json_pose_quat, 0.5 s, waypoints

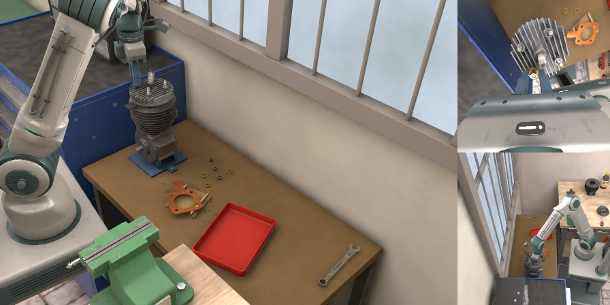R 415 229 280, 0 0 -100, -21 -98 0, 22. Base. Camera -39 -881 943, 45 65 -61, 83 -56 2
{"arm": {"position": [0.415, 0.229, 0.280], "rotation": [0.002, -0.995, 0.103, 0.001], "gripper": 0.022}, "base": [0.000, 0.000, 0.000]}

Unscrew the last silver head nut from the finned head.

{"arm": {"position": [0.416, 0.229, 0.280], "rotation": [0.001, -0.785, 0.620, 0.004]}}
